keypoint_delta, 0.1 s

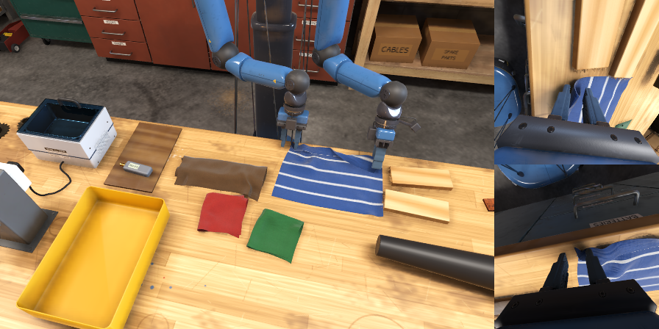R 110 902 809, -7 96 -27, 97 0 -25, 34. L 378 893 707, -11 88 -46, -22 -47 -86, 26. Camera 1799, -3 78 62, 100 4 0

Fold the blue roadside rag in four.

R500500500 L502498507502506507502503508
